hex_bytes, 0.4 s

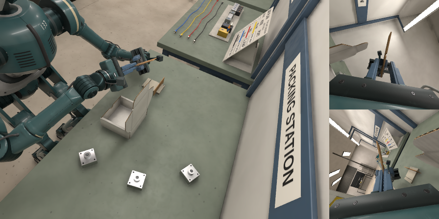R -38 510 621, 65 10 75, 45 75 -49, 2. L -25 520 649, -11 -50 -86, -45 -75 49, 30. Base. Camera 747, 12 76 63, 99 -16 0

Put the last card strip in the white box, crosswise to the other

7E97EF75D7B37F0817FFF8157DA6F484176F851BAC800800800
